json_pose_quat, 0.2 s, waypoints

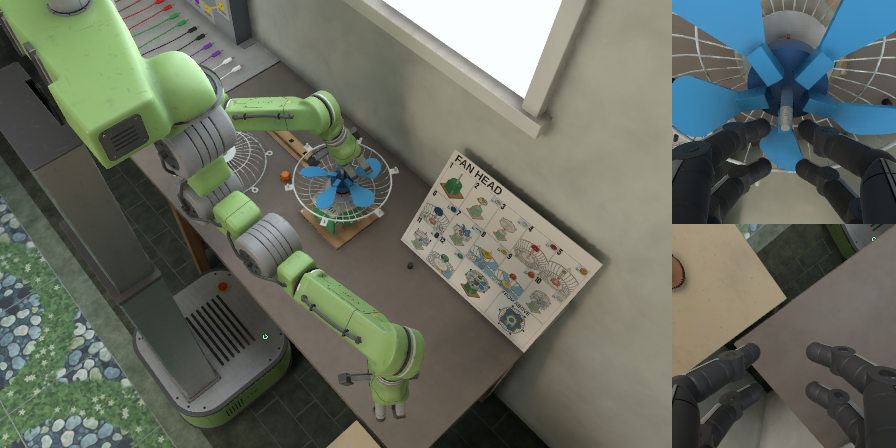R 122 -670 208, 0 1 -100, 56 83 1, 36, tips 19 -26 147, 18 26 146, -18 26 147, -18 -26 147. L 472 -207 190, 37 -14 -92, 29 96 -3, 21, tips 18 18 147, 18 -19 147, -18 -18 146, -18 18 146. Base. Camera -165 -854 1350, 35 40 -84, 75 -66 0
{"right": {"position": [0.122, -0.670, 0.208], "rotation": [0.000, -0.294, -0.956, -0.003], "gripper": 0.036, "thumb": [0.019, -0.026, 0.147], "index": [0.018, 0.026, 0.146], "middle": [-0.018, 0.026, 0.147], "ring": [-0.018, -0.026, 0.147]}, "left": {"position": [0.472, -0.207, 0.190], "rotation": [0.196, 0.138, 0.970, -0.045], "gripper": 0.021, "thumb": [0.018, 0.018, 0.147], "index": [0.018, -0.019, 0.147], "middle": [-0.018, -0.018, 0.146], "ring": [-0.018, 0.018, 0.146]}, "base": [0.000, 0.000, 0.000]}

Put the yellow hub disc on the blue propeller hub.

{"right": {"position": [0.122, -0.670, 0.207], "ring": [-0.018, -0.025, 0.147]}, "left": {"position": [0.473, -0.207, 0.206], "thumb": [0.018, 0.019, 0.147], "index": [0.018, -0.018, 0.147], "middle": [-0.018, -0.018, 0.147]}}
